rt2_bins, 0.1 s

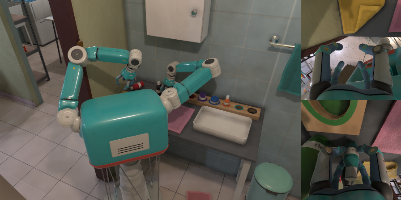R 431 -372 45, 15 21 -97, -16 97 18, 37, tips 0 -26 123, 27 0 123, 0 25 123, -25 0 123. L 268 -57 275, 34 30 -89, 1 -95 -31, 56, tips 0 34 123, 35 0 123, 0 -35 123, -35 0 123. Base. Camera -925 95 1020, 78 -20 -59, -27 -96 -3

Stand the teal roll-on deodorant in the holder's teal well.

0 128 128 128 128 128 128 197 128 128 128 126 128 128 128 126 128 130 128 128 128 128 128 128 128 128 142 128 128 128 128 128 128 128 128 128 128 128 128 128 128 128
